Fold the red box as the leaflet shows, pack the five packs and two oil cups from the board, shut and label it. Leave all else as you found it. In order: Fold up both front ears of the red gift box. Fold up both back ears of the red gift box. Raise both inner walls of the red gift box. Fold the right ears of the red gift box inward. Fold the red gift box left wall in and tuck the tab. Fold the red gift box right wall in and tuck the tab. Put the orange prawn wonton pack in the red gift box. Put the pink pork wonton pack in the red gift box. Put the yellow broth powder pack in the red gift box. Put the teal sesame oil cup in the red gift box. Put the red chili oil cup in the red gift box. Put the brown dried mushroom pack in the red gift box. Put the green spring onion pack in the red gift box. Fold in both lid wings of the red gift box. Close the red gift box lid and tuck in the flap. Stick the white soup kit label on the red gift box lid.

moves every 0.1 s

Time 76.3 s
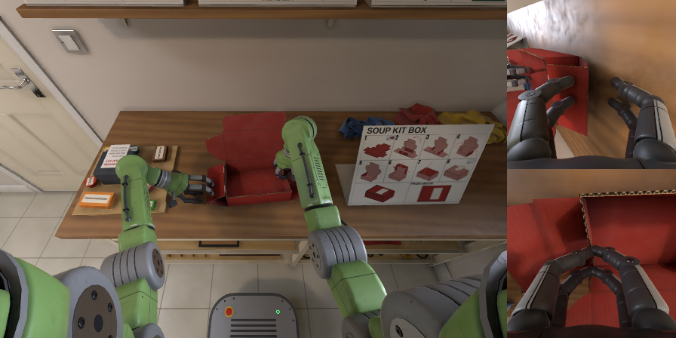C555 R531669364498599515401500489000t517497645i518506647m482505644r482495645e546620281 L457676345569572509429570491053t519535647i518467646m482465647r482535647e443620270 E500555

L514500502500500497500
L510497502499500497500
L508490504500500497500
L509484507500500496500i500502500
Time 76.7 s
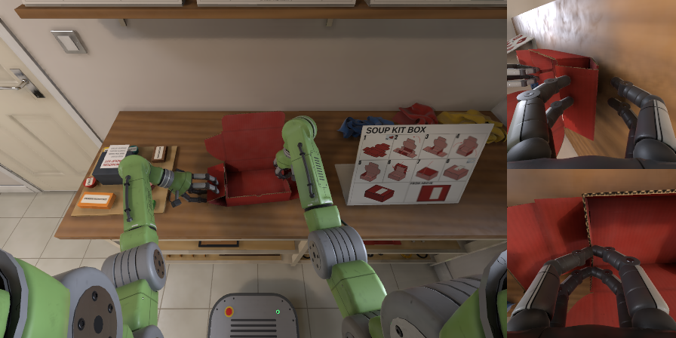C555 R531669364498599515401499489000t517497645i518507647m482505644r482495645e545620280 L461673345573567509433574492058t519535647i518461647m482463646r482535647e443620269 E500555

L511482508500500496500i500503500m500501501
L513483509500500496500t500499500i500503499m500502500r500499500
L516486508500500497500t500497499i500503499m500503499r500496499
L519489509500500498500t500492499i500510498m500510498r500489498
